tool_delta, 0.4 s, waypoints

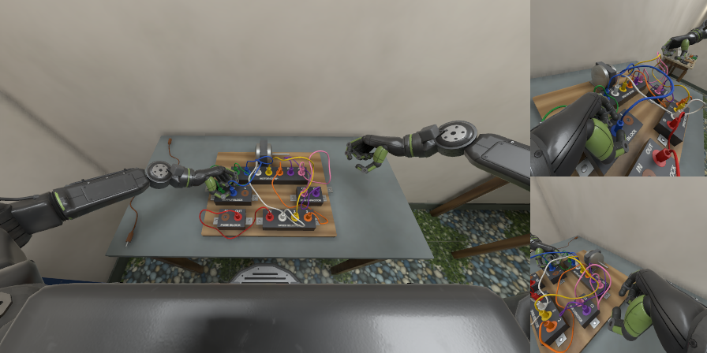R 263 436 335, -54 80 -25, -40 1 92, 12, tips 17 28 106, 17 66 108, 6 44 74, -10 41 66, -21 39 60. L -106 530 295, 67 63 -39, -50 0 -86, 10, tips 18 -30 108, 18 -65 108, 6 -44 71, -10 -41 63, -21 -39 57. Base. Head 0 56. Camera 587, 0 83 56, 100 0 0

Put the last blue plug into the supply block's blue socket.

R500500500500500500501t499499500i499500500m500500500r500500500l500500500 L505500498500498501499t500499499i500500500m500500503r500501503l500500502 B500500500 E500499
